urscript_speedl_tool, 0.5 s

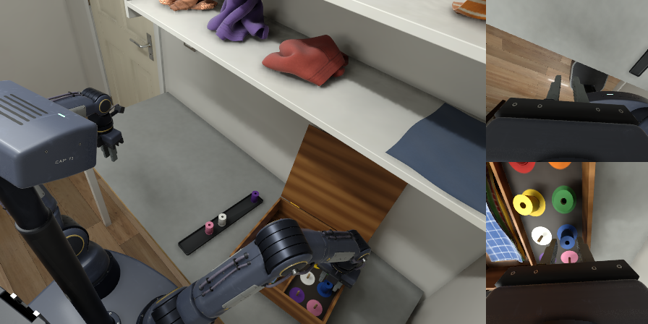R 371 944 433, 0 100 0, 81 0 -59, 38. L -382 793 782, 0 100 0, 88 0 -48, 23. Base. Camera 1835, 7 70 71, 99 -10 0

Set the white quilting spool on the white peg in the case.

speedl(in_tool([0.002, -0.131, -0.062, 0.00, 0.00, 0.00]), a=5) # right
rq_move(167) # right
speedl(in_tool([0.000, 0.000, 0.000, 0.00, 0.00, 0.00]), a=5) # left
rq_move(202) # left
set_base([0.000, 0.000, 0.000])
